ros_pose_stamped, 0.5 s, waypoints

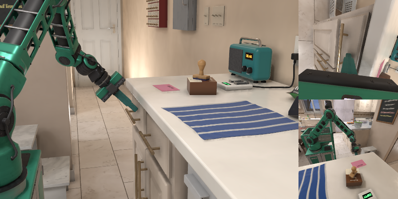R 719 467 84, 70 1 -71, 71 0 70, 0. Camera 479 -860 462, 22 94 -24, 97 -23 -1
pose: {position: {x: 0.7192, y: 0.4667, z: 0.0844}, orientation: {x: 0.653, y: 0.655, z: 0.270, w: 0.267}}
gripper: {position: 0.0000}

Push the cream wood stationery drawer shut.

pose: {position: {x: 0.6543, y: 0.4673, z: 0.1216}, orientation: {x: 0.652, y: 0.655, z: 0.271, w: 0.270}}
gripper: {position: 0.0390}
